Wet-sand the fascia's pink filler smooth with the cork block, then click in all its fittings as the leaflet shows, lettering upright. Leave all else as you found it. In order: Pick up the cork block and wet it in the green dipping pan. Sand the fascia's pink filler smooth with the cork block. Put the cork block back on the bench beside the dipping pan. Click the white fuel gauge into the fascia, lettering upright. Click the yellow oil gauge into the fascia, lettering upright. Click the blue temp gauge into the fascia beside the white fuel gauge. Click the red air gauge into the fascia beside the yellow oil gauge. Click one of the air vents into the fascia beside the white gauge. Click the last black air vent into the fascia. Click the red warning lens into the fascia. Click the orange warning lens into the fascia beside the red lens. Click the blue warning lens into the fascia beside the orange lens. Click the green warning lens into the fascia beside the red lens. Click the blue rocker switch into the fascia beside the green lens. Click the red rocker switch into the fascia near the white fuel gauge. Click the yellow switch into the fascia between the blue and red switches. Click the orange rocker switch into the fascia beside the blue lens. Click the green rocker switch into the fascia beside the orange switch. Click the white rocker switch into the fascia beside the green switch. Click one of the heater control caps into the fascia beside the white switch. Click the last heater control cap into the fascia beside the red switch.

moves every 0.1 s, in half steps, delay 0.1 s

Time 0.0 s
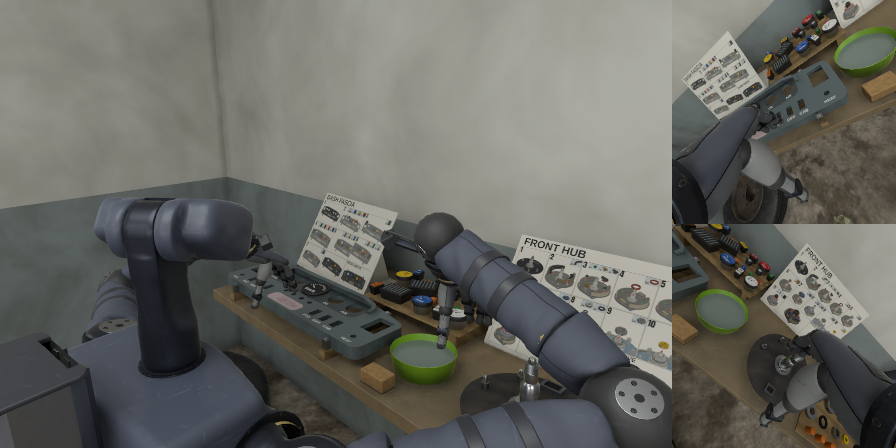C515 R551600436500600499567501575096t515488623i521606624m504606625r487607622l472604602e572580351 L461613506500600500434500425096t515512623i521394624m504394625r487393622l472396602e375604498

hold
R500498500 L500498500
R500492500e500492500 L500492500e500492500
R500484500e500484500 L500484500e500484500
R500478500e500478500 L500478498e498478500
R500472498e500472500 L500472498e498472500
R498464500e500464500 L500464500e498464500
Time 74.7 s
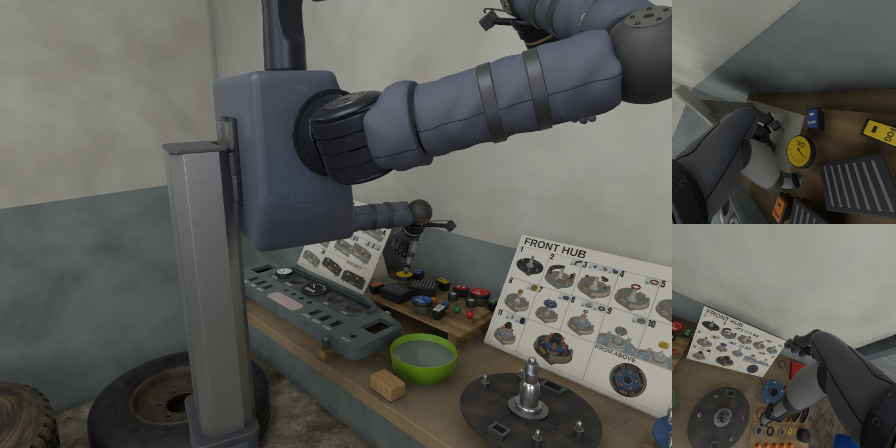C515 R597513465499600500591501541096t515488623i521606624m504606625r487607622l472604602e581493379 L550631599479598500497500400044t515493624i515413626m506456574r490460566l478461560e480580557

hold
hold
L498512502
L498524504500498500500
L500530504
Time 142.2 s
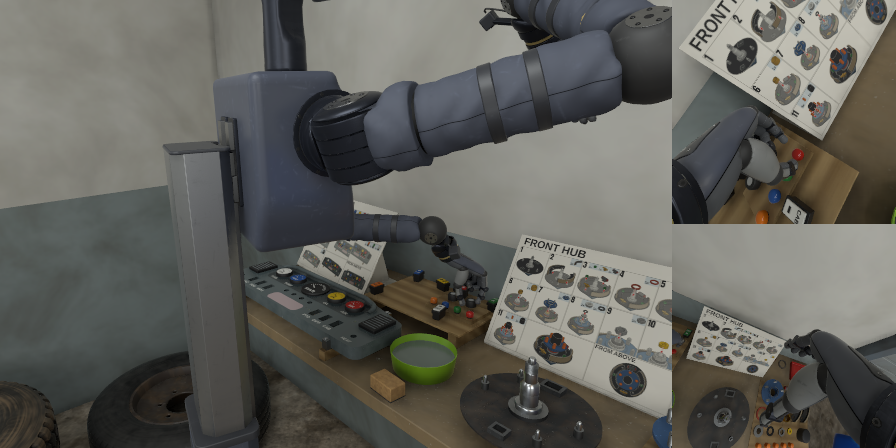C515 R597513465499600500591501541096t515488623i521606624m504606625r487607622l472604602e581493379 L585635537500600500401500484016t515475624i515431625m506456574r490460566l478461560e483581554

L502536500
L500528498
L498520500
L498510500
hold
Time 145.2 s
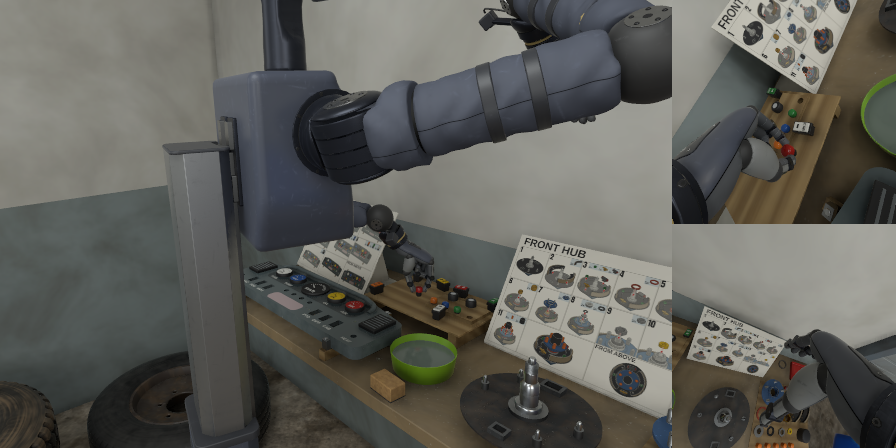C515 R597513465499600500591501541096t515488623i521606624m504606625r487607622l472604602e581493379 L546628551500600501400500500006t515467624i515438625m506455563r490457556l478458551e446564574

L375500541498516502500
L375500543500516500500
L373500543500514500500
L381500540498514502500
L420500527498510502500
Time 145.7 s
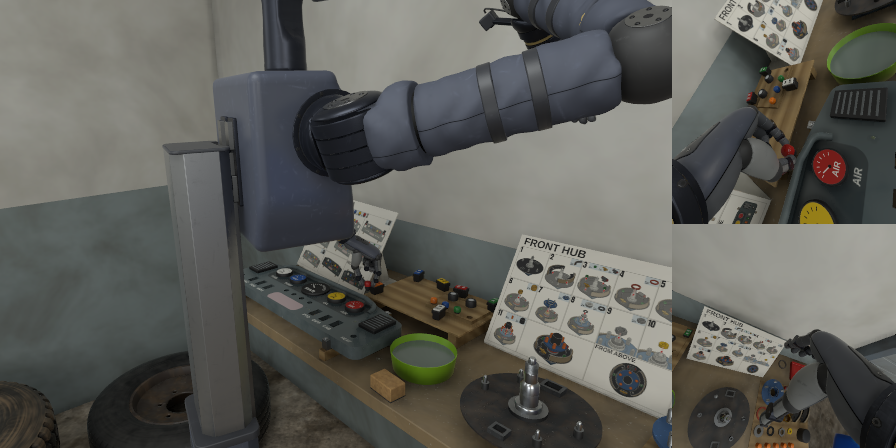C515 R596513465499600500591501541096t515488623i521606624m504606625r487607622l472604602e581493379 L512628562500600500401500515006t515467624i515438625m506455563r490457556l478458551e428531585

L461500513500506500500
L478500506
L481500508500502502500
L479500508
L479500508500502500500
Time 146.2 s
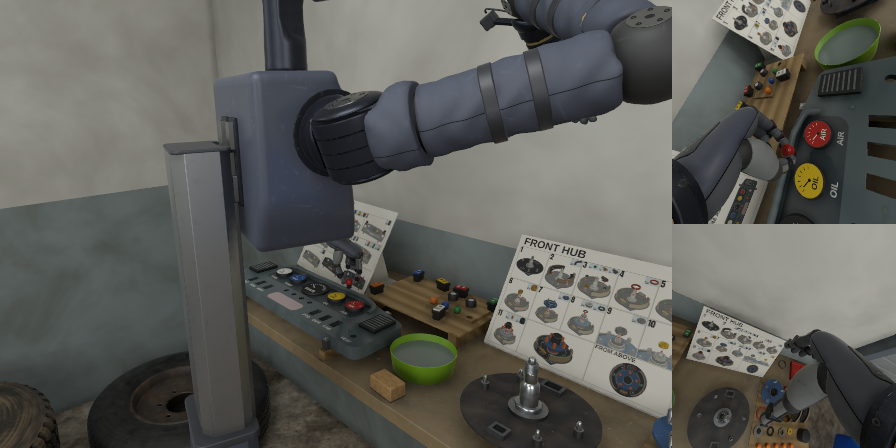C515 R597513465499600500591501541096t515488623i521606624m504606625r487607622l472604602e581493379 L504628565500600500402500518006t515467624i515438625m506455563r490457556l478458551e428522586

L478500506500502500500
L481500508500502500500
L480500506500502500500
L480500506500504500500
Re500502500 L480498506e506482503
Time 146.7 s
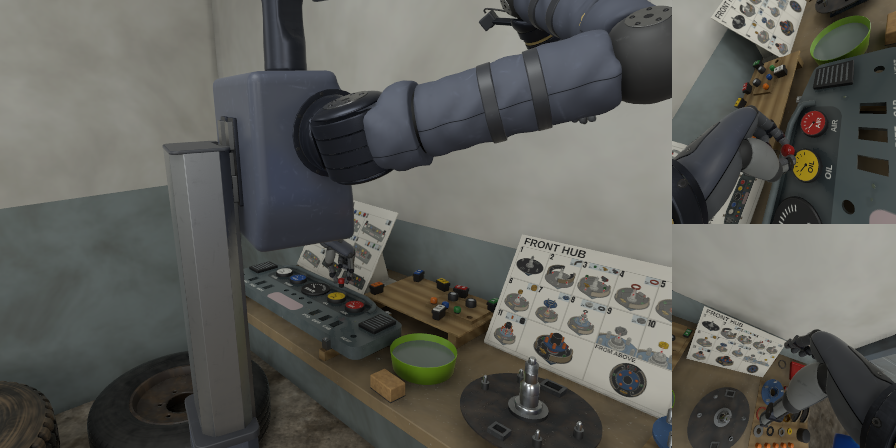C515 R597513465499600499591501541096t515488623i521606624m504606625r487607622l472604602e581492379 L499628567499600500402499521006t515467624i515438625m506455563r490457556l478458551e429517587

Re500510502 L476500504500502500500e504482504
Re500508500 L476494506500502500500e502476502
Re498498500 L477490510500502500500e496476498
L476498506e492488497
Re502504502 L476502506500502498500e492492497
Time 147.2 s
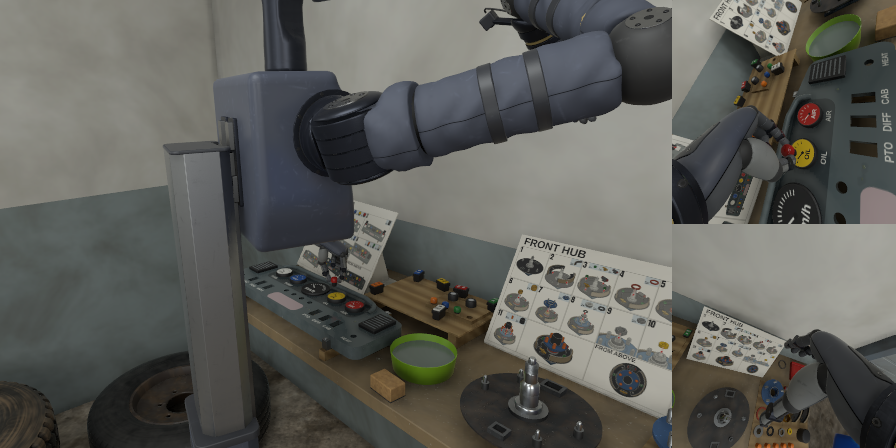C515 R597513465499600500591501541096t515488623i521606624m504606625r487607622l472604602e582493379 L494628569499600501403499522006t515467624i515438625m506455563r490457556l478458551e429514587

L479500508498504498500e494490499
Re500500500 L479500508e500488500
Re500500500 L479500508e506486503
L480500506498504498500e512484505
L482500505498504500500e512486505
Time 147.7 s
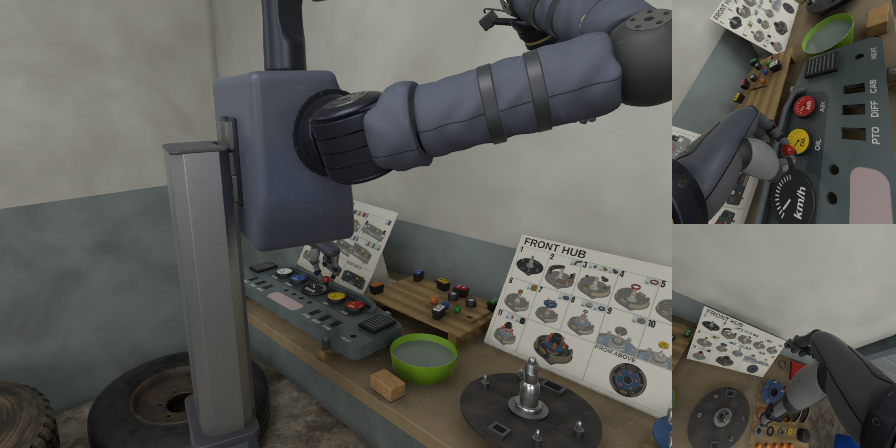C515 R597513465499600499591501541096t515488623i521606624m504606625r487607622l472604602e582493379 L488628571500600501403500525006t515467624i515438625m506455563r490457556l478458551e429510587

L482500505e519486506
L482498505500502500500e525484508
L480500506500504500500e525484508
L480500506e521486506
L469500511500504500500e529482508
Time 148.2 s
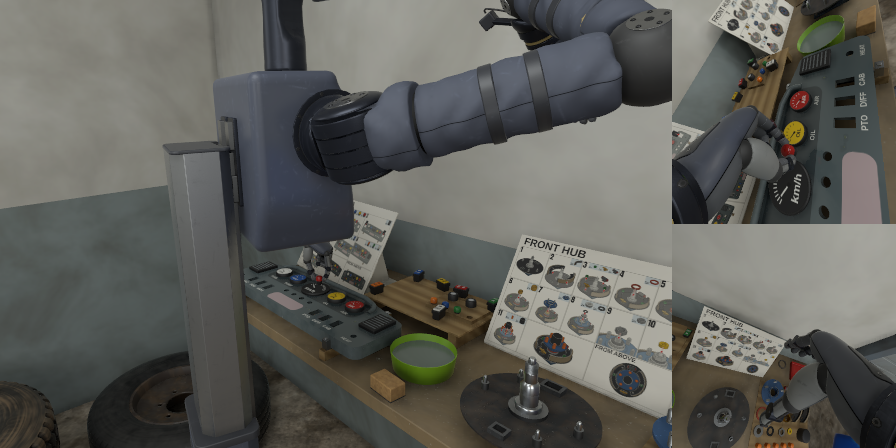C515 R597513465499600500591501541096t515488623i521606624m504606625r487607622l472604602e582493379 L483628573500600500404500527006t515467624i515438625m506455563r490457556l478458551e435506589

L445500519500508500500e549474512
L428500524500510500500e563478515
L430508524500508500500e549498512
L439526519500506500500e529526510
L457538512500506500500e513538507
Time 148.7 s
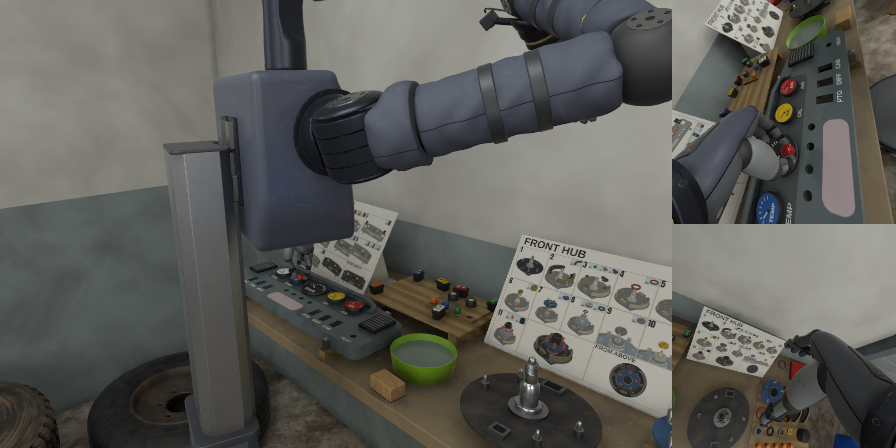C515 R597513465499600500591501541096t515488623i521606624m504606625r487607622l472604602e582493379 L467631579500600500406500534006t515467624i515438625m506455563r490457556l478458551e447504592

L478536506e496534502
L494524502e494522501
Le498512500
hold
hold
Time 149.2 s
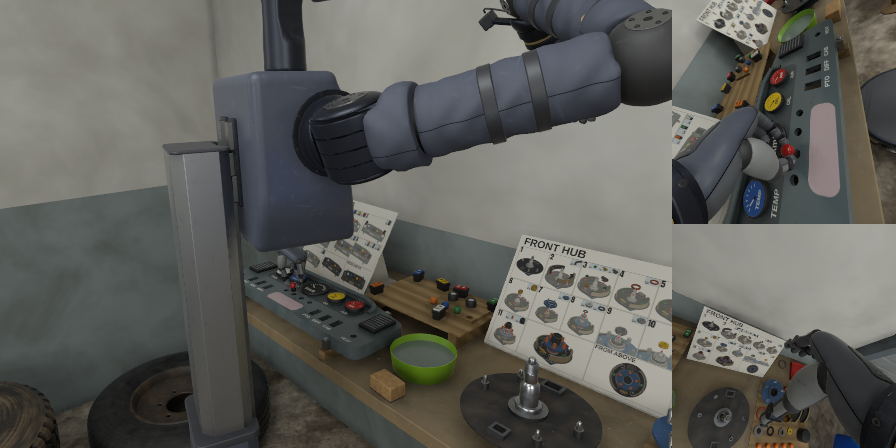C515 R597513465499600500591501541096t515488623i521606624m504606625r487607622l472604602e582493379 L464636579500600500406500535006t515467624i515438625m506455563r490457556l478458551e446510592

Lt502489497
L498502500
L498504498500500498500
L498504498500500496500
hold
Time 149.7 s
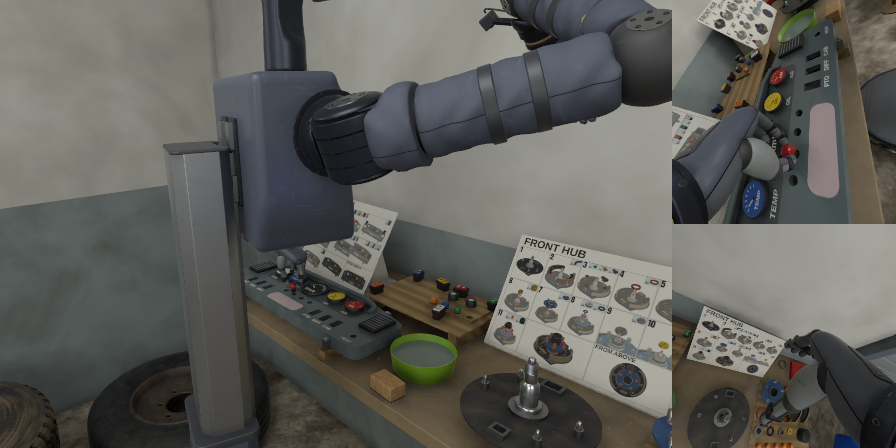C515 R597513465499600499591501541096t515488623i521606624m504606625r487607622l472604602e582493379 L464637579501600500406501535006t516468624i515438625m506455563r490457556l478458551e445511592

hold
hold
L502500500500490500500e484500495
L500500500500478498500e465500491
L498500500500470498500e459502487
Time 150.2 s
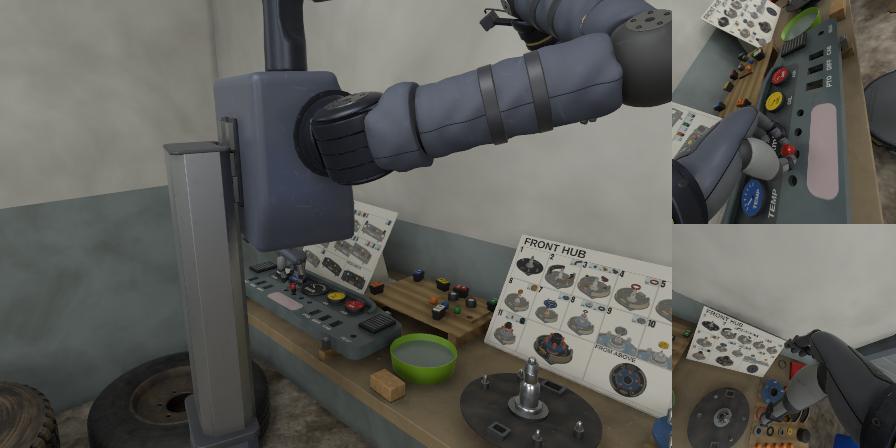C515 R597513465499600499591501541096t515488623i521606624m504606625r487607622l472604602e582493379 L464637579502600500404502528006t516468624i515438625m506455563r490457556l478458551e441511591

L498500500500468498500
L500500500502474498500e475502490
L500500500502482498500
L502500498500490500500
L500500500500494500500
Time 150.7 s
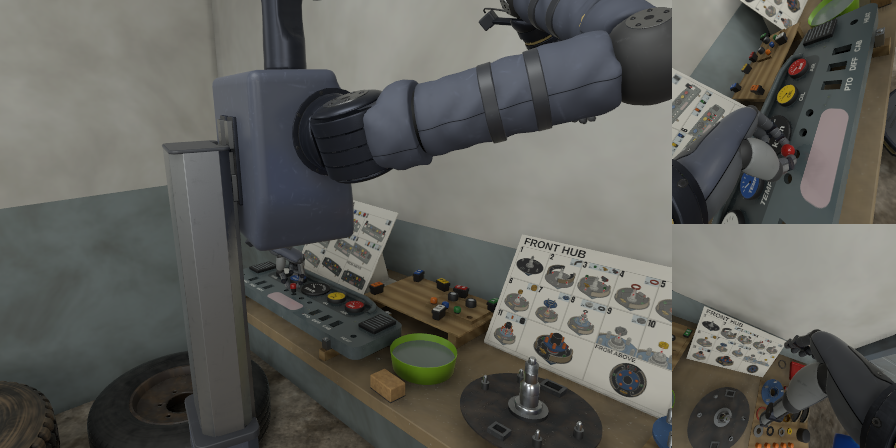C515 R597513465499600500591501541096t515488623i521606624m504606625r487607622l472604602e582493379 L464637579503600501400503507006t516468624i515438625m506455563r490457556l478458551e435511589

hold
hold
L500502500
L500506500
L500506500498500500500
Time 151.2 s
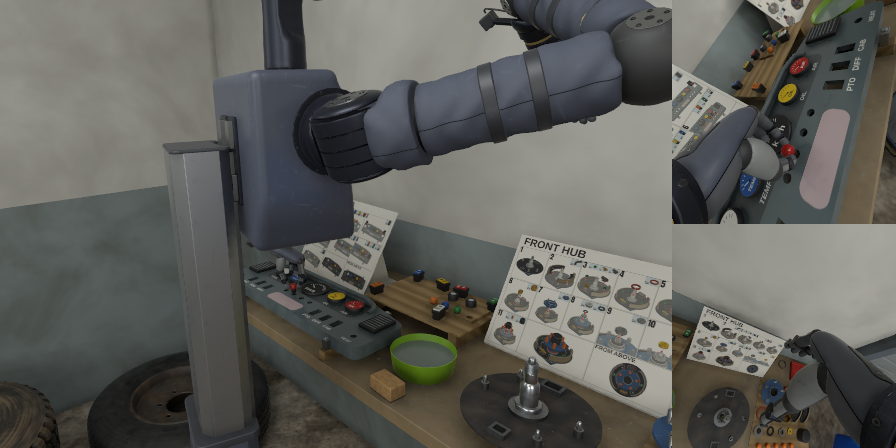C515 R597513465499600500591501541096t515488623i521606624m504606625r487607622l472604602e582493379 L464637579504600501400504506006t516468624i515438625m506455563r490457556l478458551e434512589

L500506500
L500506500
L500506500
L500508500
L500510500t500489497
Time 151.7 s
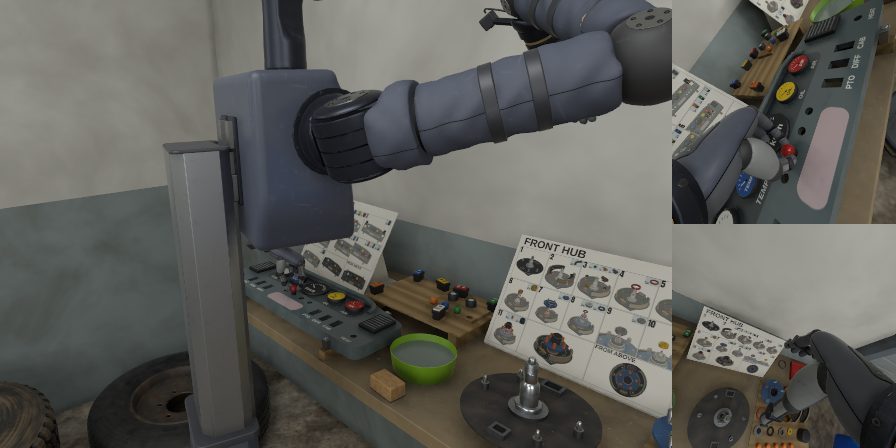C515 R597513465499600500591501541096t515488623i521606624m504606625r487607622l472604602e582493379 L464639580503600500400503506006t516468624i515438625m506455563r490457556l478458551e432514588

L500510500
L500508500
L500504500
hold
hold
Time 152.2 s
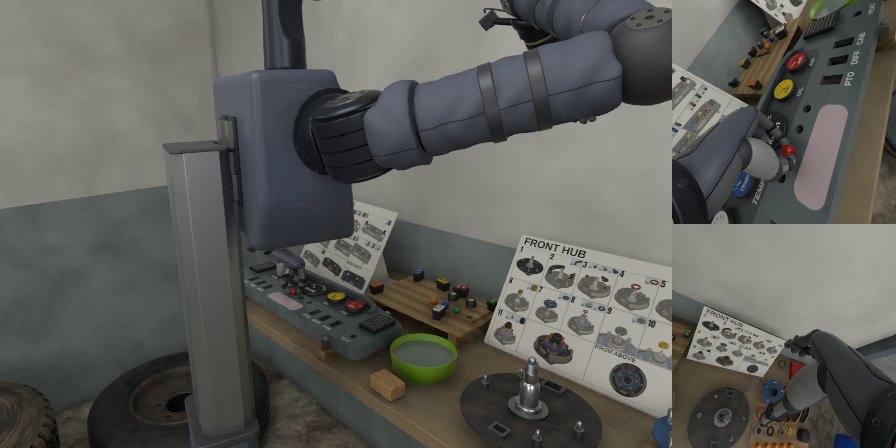C515 R597513465499600500591501541096t515488623i521606624m504606625r487607622l472604602e582493379 L464641580503600500400503506006t515468624i515438625m506455563r490457556l478458551e430516588

Lt501491498i502509497
Lt500497499i500503499
Lt500501500i500499500
Lt500502500i500498500
Lt500503500i500497500
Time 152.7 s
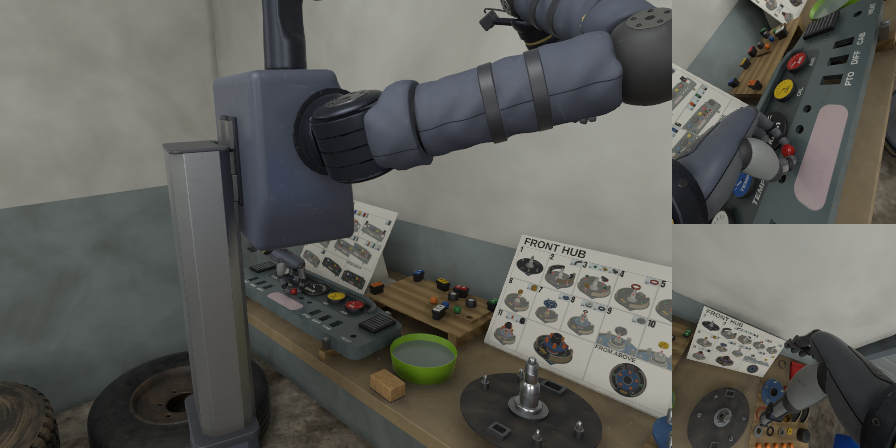C515 R597513465499600500591501541096t515488623i521606624m504606625r487607622l472604602e582493379 L464641580503600500400503506009t515469624i515436625m506455563r490457556l478458551e430516588

Lt500503500
Lt500503500
Lt500503500
L500498500
L500478500t500502500
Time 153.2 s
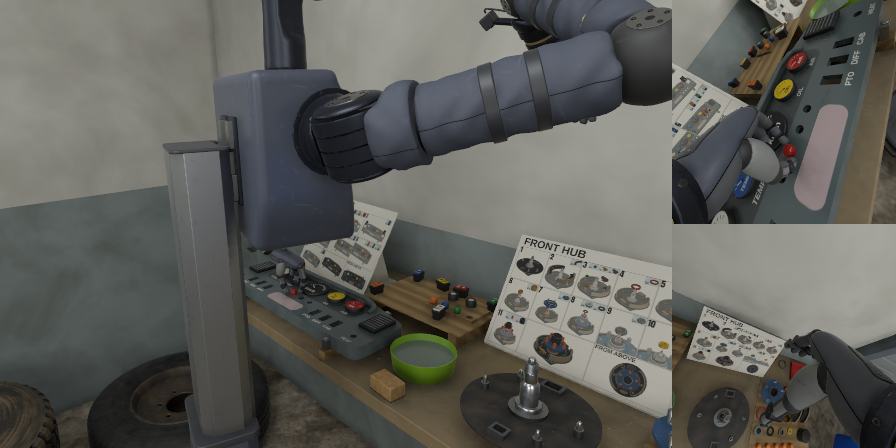C515 R597513465499600500591501541096t515488623i521606624m504606625r487607622l472604602e582493379 L464641580503600500400503506013t515473624i515434625m506455563r490457556l478458551e430516588

Re500502500 L500460498m500501503r500502502l500501502e537458513
L500470500500500502500i500499500m500502507r500501504l501503503e525468508
L502490500500500502500t500497500i500503500m500501511r500502510l501502508
L500502498500500504500i500504500
L500504500t500496500i500504500
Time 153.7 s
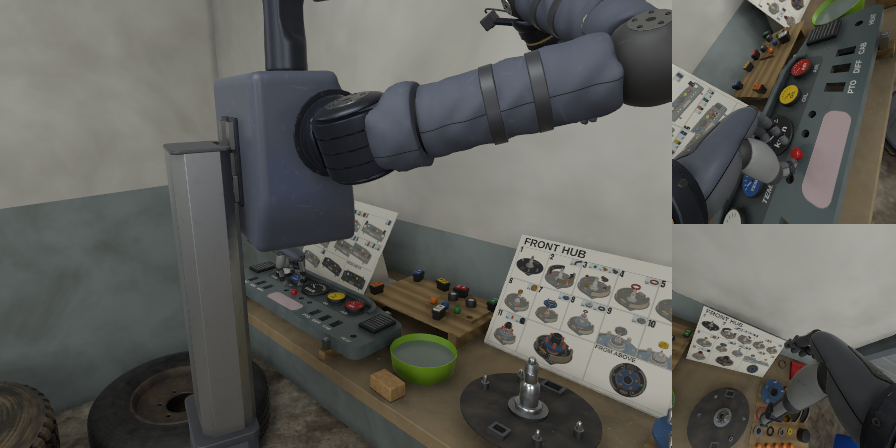C515 R597513465499600500591501541096t515488623i521606624m504606625r487607622l472604602e582493379 L464635579502600500400502506010t515471624i515436625m507457573r490460564l479461558e436510589

L500504502500500502500t500497500i500505500
L500504502500500502500t500497500
L502508500500500502500t500497500i501505500
L502510500t500497500i501504500
L500514500t500497500
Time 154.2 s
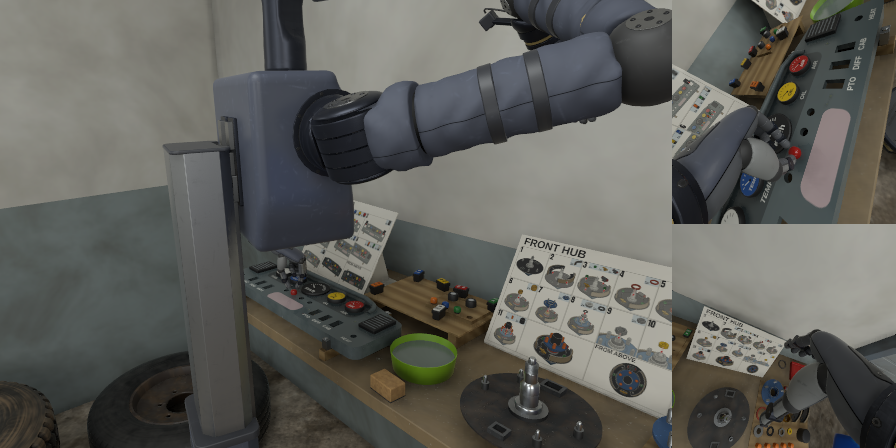C515 R597513465499600500591501541096t515488623i521606624m504606625r487607622l472604602e582493379 L464637580500600500400500506002t515467624i516442626m507456574r490459566l479461559e434511589

L500518500t500497500i500502500
L498518500t500497500
L496516500t500496499i500505499
L496516500t500494498i501507498m500500498r500500498l500500499
L496518500l500500498
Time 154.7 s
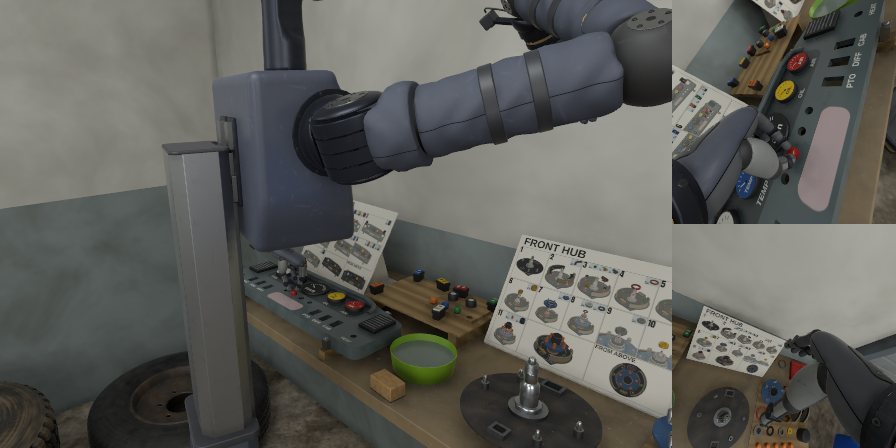C515 R597513464499600500591501541096t515488623i521606624m504606625r487607622l472604602e582493379 L465639580501600501400501506000t515466624i516445625m507456574r490459566l479461559e432514588

Lm500500497r500500497
Ll501500498
hold
hold
hold
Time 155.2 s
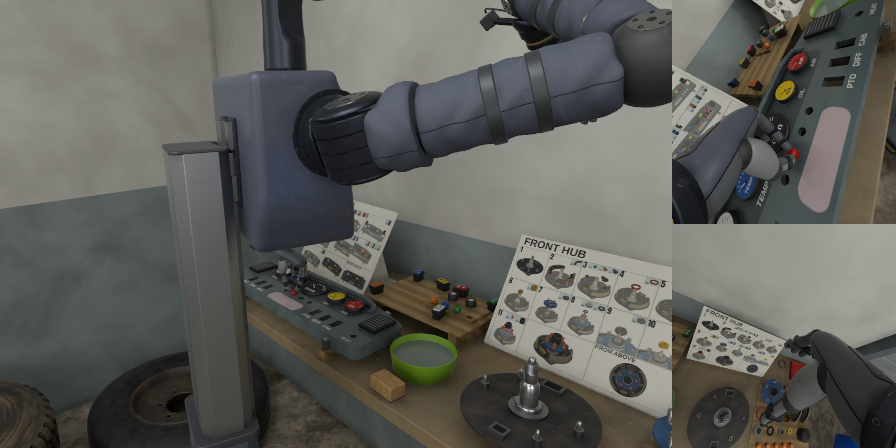C515 R597513464499600500591501541096t515488623i521606624m504606625r487607622l472604602e582493379 L465639580501600501400501506000t515467624i516446625m507456571r490460563l479461557e432514588

hold
hold
hold
Re500502500 Le479514492
L494512501i501504498
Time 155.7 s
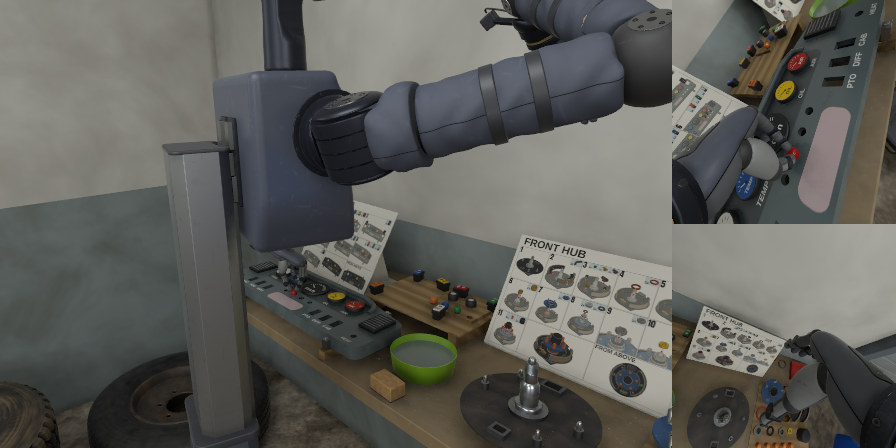C515 R597513464499600500591501541096t515488623i521606624m504606625r487607622l472604602e582493379 L465639580501600501400501506000t515466624i516446625m507456571r490460563l479461557e431514588

L496490500t500497499i500500499l500500501
L502466498t500503500i499492500m500500502r500500502l500500502e516462505
L530446495t500510501i498485501m500500503e520446504
L561444489502502498500t500510501r500500502l500500502e522448504
L593464480r500500502e506486499
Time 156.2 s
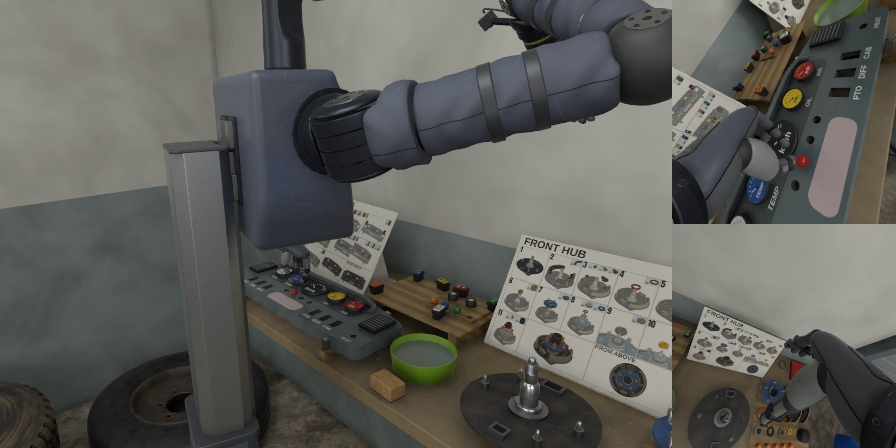C515 R596513465499600499591501541096t515488623i521606624m504606625r487607622l472604602e582494379 L471630579501600501400501506012t515472624i515434625m507456574r490460565l478461559e435504589

Re498494496 L610488477e486520497
L589498484
L553500491
L538502495500500500500
L536500493
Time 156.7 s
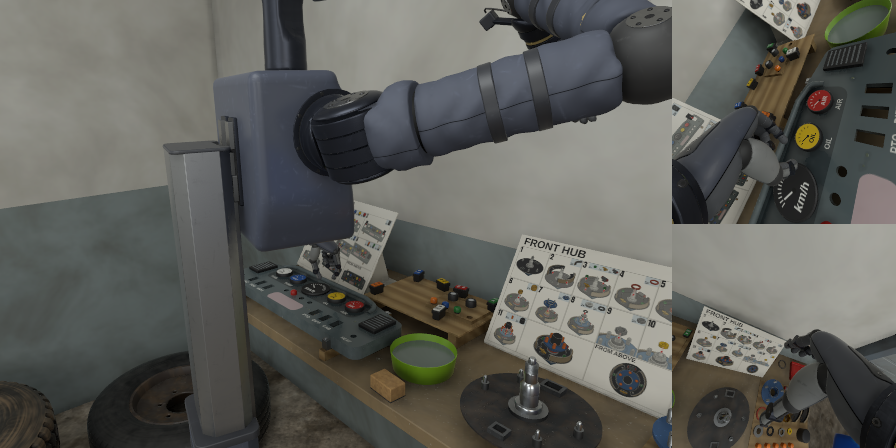C515 R597513465499600499591501541096t515488623i521606624m504606625r487607622l472604602e582493379 L491629575500600501400500507015t515474624i515432625m507456574r490460566l478461559e432510588

L537500491
L539500491
L536500493
L528500496
L522502496
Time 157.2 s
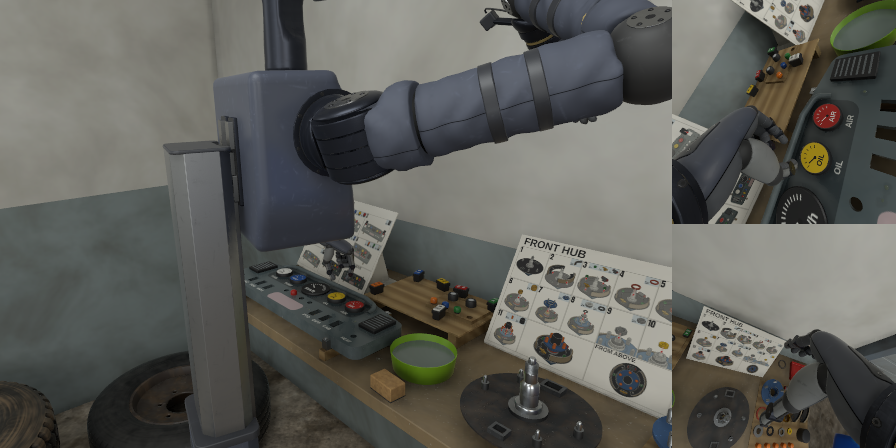C515 R597513465499600500591501541096t515488623i521606624m504606625r487607622l472604602e582493379 L501628572500600501400500506015t515474624i515432625m507456574r490460566l478461559e430517587

L520500498
L522500498
L522500496500502500500
L522500494e494526495
L522500496
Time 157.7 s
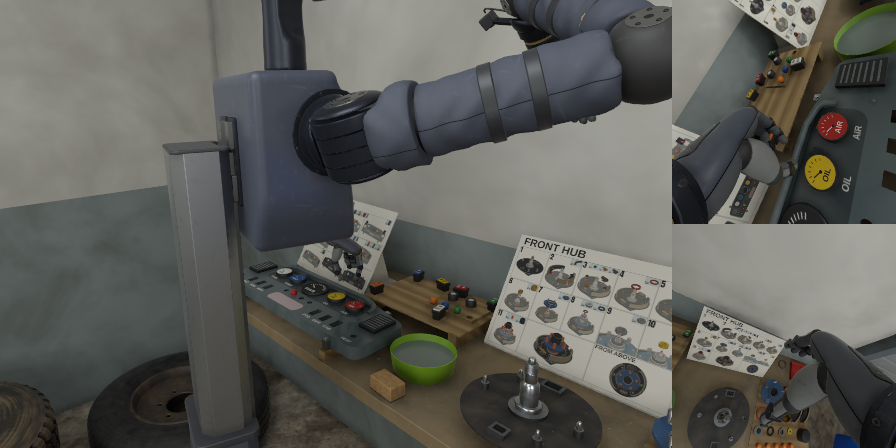C515 R597513465499600500591501541096t515488623i521606624m504606625r487607622l472604602e581493379 L507628572501600501400501507015t515474624i515432625m507456574r490460566l478461559e428524586

L518502495
L522500498
L520500496
L522500496
L524500494
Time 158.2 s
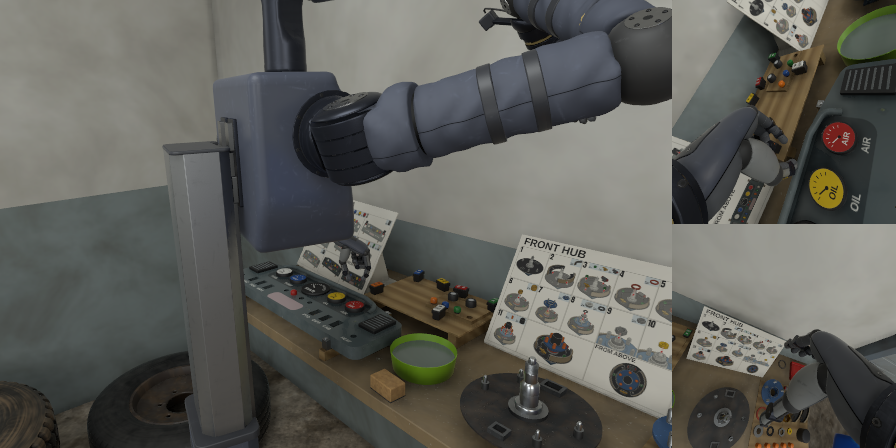C515 R597513465499600500591501541096t515488623i521606624m504606625r487607622l472604602e581493379 L512628570501600501400500507015t515474624i515432625m507456574r490460566l478461559e428529585

L553500491e507560487
L595500484
L622500476500502500500
L632498475
L630500475500502500500
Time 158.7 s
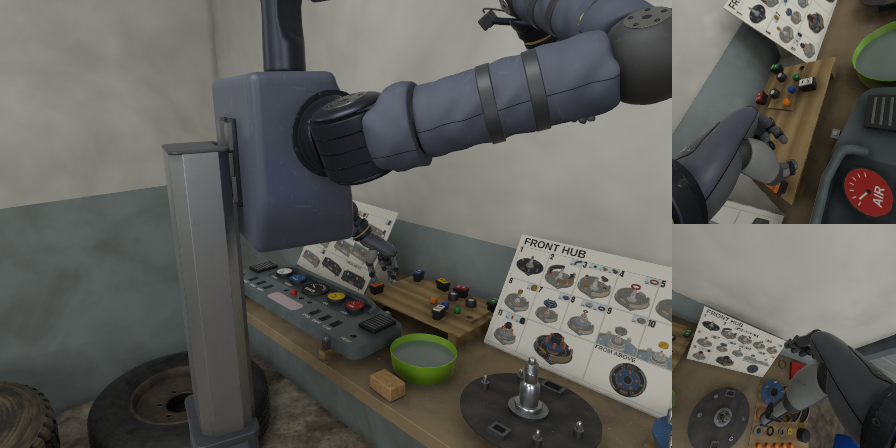C515 R596513465499600499591501541096t515488623i521606624m504606625r487607622l472604602e581493379 L537629565500600501400500508015t515474624i515432625m507456574r490460566l478461559e439554580

L627500477500502500500
L613500480
L593504482
L559514487500500500500
L526522496
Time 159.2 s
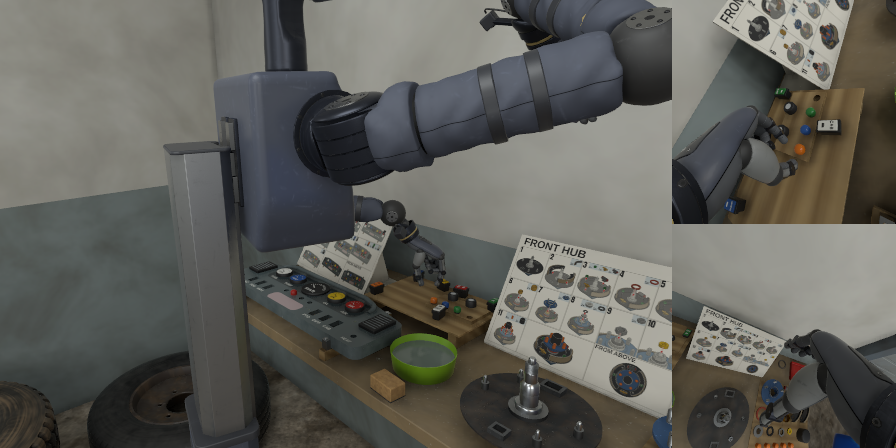C515 R597513465499600499591501541096t515488623i521606624m504606625r487607622l472604602e581493379 L565630560499600500400499510015t515474624i515432625m507456574r490460566l478461559e463569573

L504518500
hold
hold
hold
L502516502
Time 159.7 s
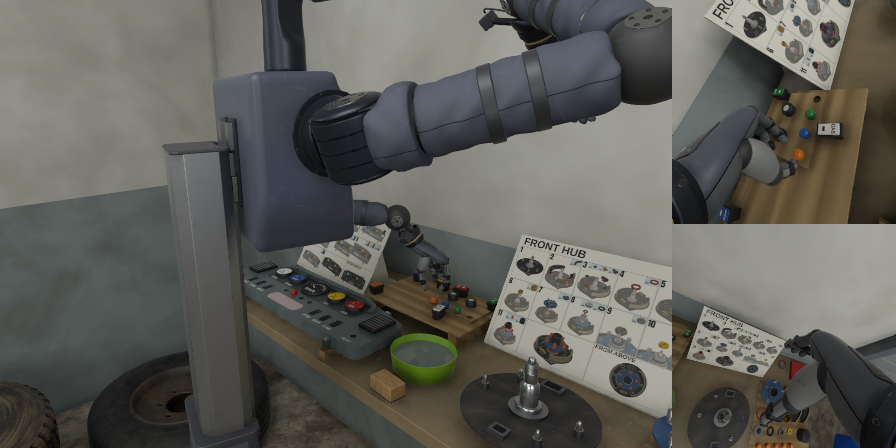C515 R597513465499600500591501541096t515488623i521606624m504606625r487607622l472604602e581493379 L565632560500600500400500509015t515474624i515432625m507456574r490460566l478461559e464570572

L502530502500502498500
L500536500
L498534500
L498526500
L500516500
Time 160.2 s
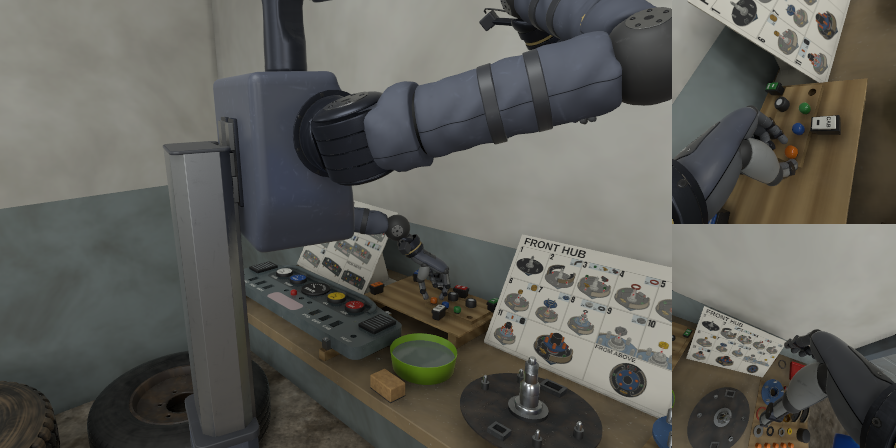C515 R597513465499600500591501541096t515488623i521606624m504606625r487607622l472604602e581493379 L565641560500600500401500510015t515474624i515432625m507456574r490460566l478461559e465572570

L500510500
hold
hold
Lt500496500i500503500
Lt500495500i500504500
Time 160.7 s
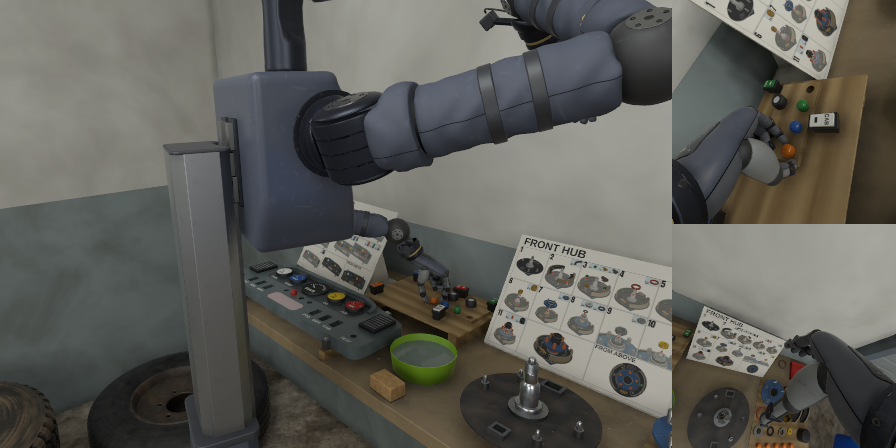C515 R597513465499600500591501541096t515488623i521606624m504606625r487607622l472604602e581493379 L565642560500600500401500510014t515474624i515433625m507456574r490460566l478461559e465573569

Lt500495500
Lt500496500i500504500
hold
Lt501493498i501507498m500500498r500500498l501500498
Lt501488496i502512496m500500497r500500497
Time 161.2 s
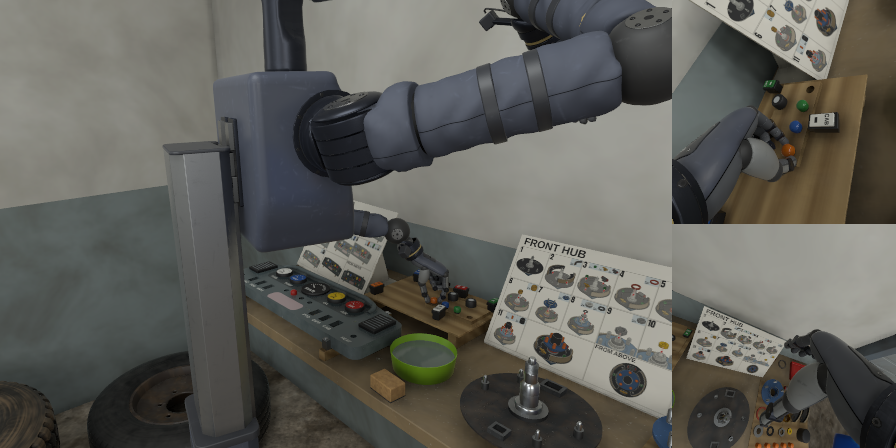C515 R597513465499600500591501541096t515488623i521606624m504606625r487607622l472604602e581493379 L565642560500600500401500510007t515469624i515437625m507456573r490460566l479461559e465573569

Lt501488496m500500497r500500497l501500497
Lt501488496i502512496m500500497r500500497
Lt500492498i501508498m500500497r500500497l501500498
Lt500496499i501504499m500500497r500500497l500500498
Lm500500497r500500497l500500498
